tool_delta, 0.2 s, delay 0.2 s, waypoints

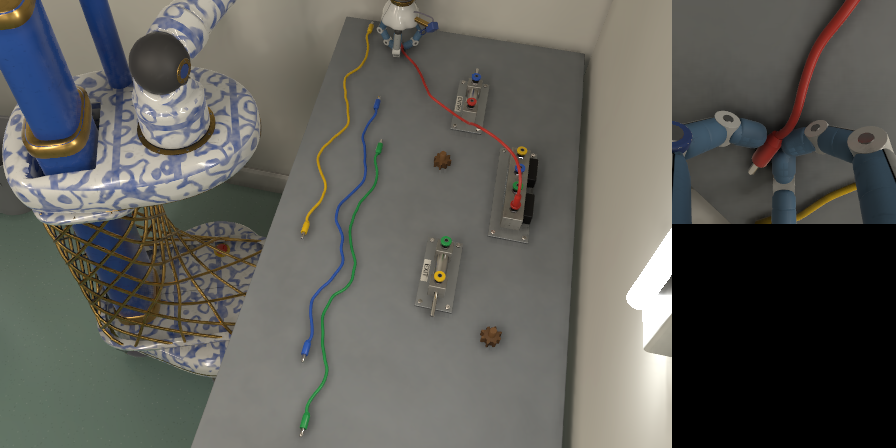R 151 1175 1354, 0 100 -1, -93 -1 -35, 9, tips 0 -23 132, 6 3 133, -7 4 133. Base. Camera 1174, 0 82 58, 100 0 0

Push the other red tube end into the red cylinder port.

R500499503500500500495t500518491i482490483m518490483 B500500500
